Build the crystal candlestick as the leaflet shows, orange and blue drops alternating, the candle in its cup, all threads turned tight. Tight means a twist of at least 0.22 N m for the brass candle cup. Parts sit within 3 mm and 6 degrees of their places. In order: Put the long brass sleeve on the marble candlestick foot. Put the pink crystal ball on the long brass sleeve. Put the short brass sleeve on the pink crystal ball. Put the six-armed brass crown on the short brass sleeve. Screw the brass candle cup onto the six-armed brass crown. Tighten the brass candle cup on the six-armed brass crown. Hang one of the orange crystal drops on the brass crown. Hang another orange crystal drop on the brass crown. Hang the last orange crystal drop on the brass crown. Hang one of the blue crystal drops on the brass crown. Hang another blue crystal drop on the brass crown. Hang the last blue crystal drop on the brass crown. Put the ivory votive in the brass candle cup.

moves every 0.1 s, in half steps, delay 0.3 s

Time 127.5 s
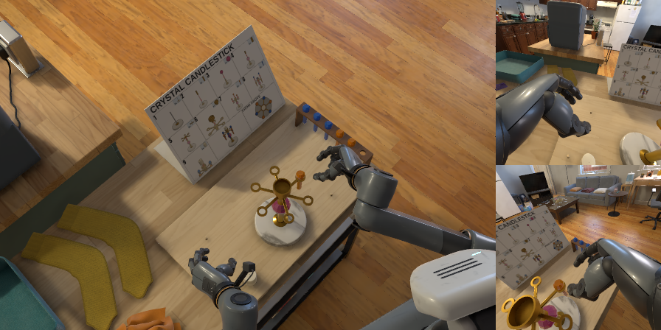C562 R534792404435575512533514593022t517520623i526573625m506544575r487540567e635778336 L468803348517575564597500475050t517487624i527421625m506420625r487460567e436726250

R568550570500494500500e533474508
R568550570502494501500e527474512
R568550570501494503500
R560546563499494502500
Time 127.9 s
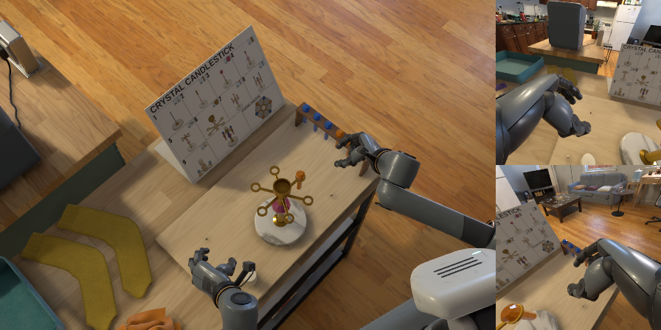C562 R551804421435575507527514595022t517520623i526573625m506544575r487540567e646771337 L468804348517575564597500475050t517487624i527421625m506420625r487460567e436726250

R551538553500494500500
R537526537
R523516524
R511508511
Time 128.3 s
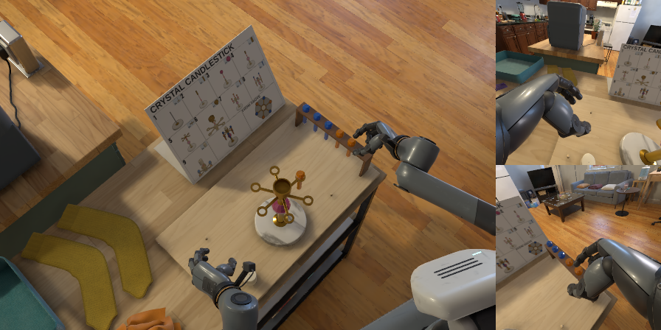C562 R563813433434575504523515596022t517520623i526573625m506544575r487540567e650766340 L468803348517575564597500475050t517487624i527421625m506420625r487460567e436726250

hold
hold
hold
hold
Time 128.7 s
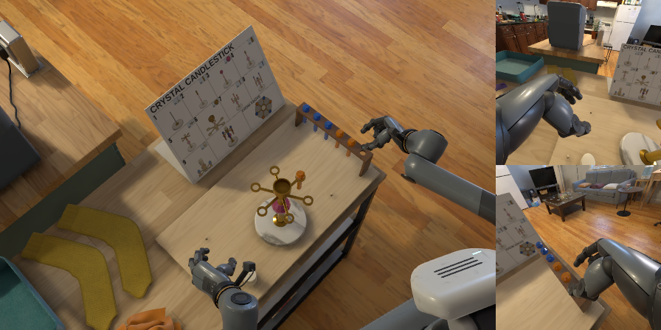C562 R569818439434575503521514597022t517520623i526573625m506544575r487540567e650764342 L468804348517575564597500475050t517487624i527421625m506420625r487460567e436726250

R490510505
R479520511
R472526511500498500500
R473528509t500503500i499496500
R476524506t500505500i499494500
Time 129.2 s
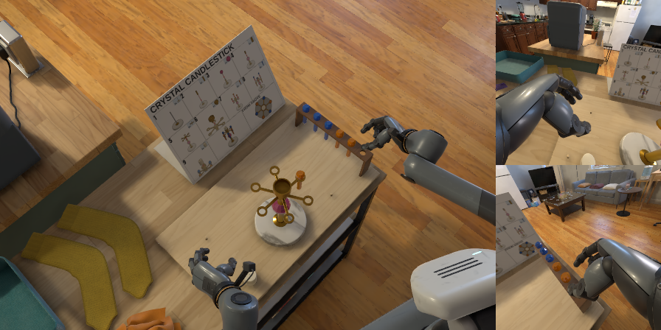C562 R569818439434575504522514597022t517520623i526573625m506544575r487540567e649765343 L468803348517575564597500475050t517487624i527421625m506420625r487460567e436726250

R483518500i499494500
R492510499t500504500i499494499
Rt500503500i499494499
Rt500503500i499494500
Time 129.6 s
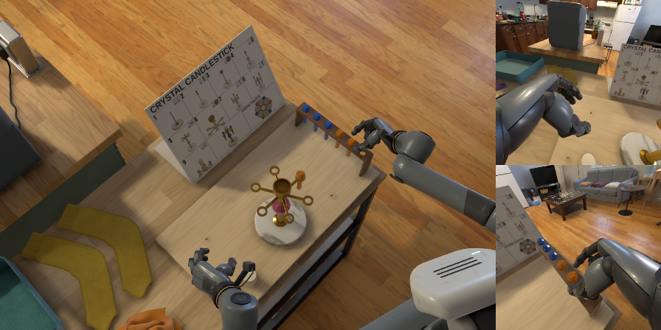C562 R563824442434575503521515597018t517522623i526570625m506544575r487540567e643769345 L468804348517575564597500475050t517487624i527421625m506420625r487460567e436726250

Rt500504500
Rt501500500i500500499
Rt501504499i500497498m500500499r500500499
Ri500496498m500500497r500500497
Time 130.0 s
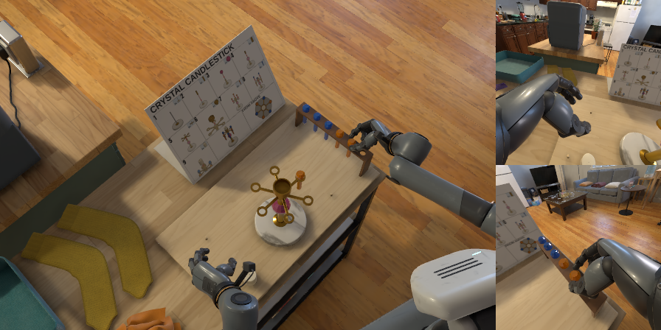C562 R562825442434575503521514597011t517526623i525563625m506544575r487540567e642770345 L468803348517575564597500475050t517487624i527421625m506420625r487460567e436726250

Rt500505499
Rm500500497r500500497
Rm500500497r500500497
R500496500m500500497r500500497
